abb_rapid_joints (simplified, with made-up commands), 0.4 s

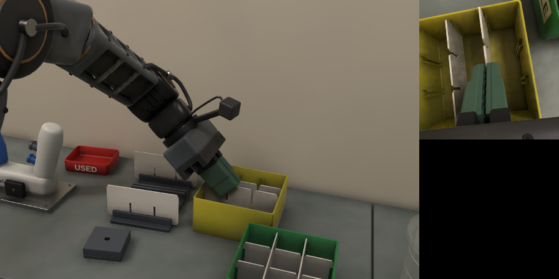R joints -17 30 95 -52 63 -67, 572 17 75, 26 -66 -70, -93 -38 1, 1. Torso joints 351. Base. Camera 27 -390 467, 70 57 -42, 65 -76 4
MoveAbsJ [-16.9,29.6,95.1,-52.4,63.2,-67.1], v10, fine, tool0;
g_MoveTo 1.2;
Set_torso [351.4];
Set_base [0.0,0.0,0.0];

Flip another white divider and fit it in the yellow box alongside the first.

MoveAbsJ [-16.9,30.9,95.6,-53.1,62.1,-65.5], v40, fine, tool0;
g_MoveTo 0.0;
